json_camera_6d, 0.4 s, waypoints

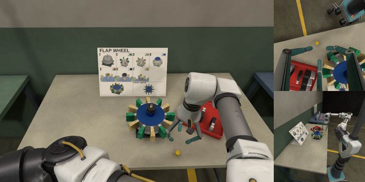R 182 195 692, -1 72 70, -75 -46 46, 56, tips 0 -35 200, 30 17 200, -30 18 200. Base. Camera 752, 1 -72 -69
{"arm": {"position": [0.182, 0.195, 0.692], "rotation": [-0.656, 0.519, -0.548, -0.755, -0.464, 0.464], "gripper": 0.056, "thumb": [0.000, -0.035, 0.200], "index": [0.030, 0.017, 0.200], "middle": [-0.030, 0.018, 0.200]}, "base": [0.000, 0.000, 0.000]}

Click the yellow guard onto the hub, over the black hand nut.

{"arm": {"position": [0.191, 0.264, 0.741], "rotation": [-0.656, 0.518, -0.549, -0.755, -0.459, 0.469], "gripper": 0.056, "thumb": [0.000, -0.035, 0.200], "index": [0.030, 0.017, 0.199], "middle": [-0.030, 0.017, 0.199]}, "base": [0.000, 0.000, 0.000]}
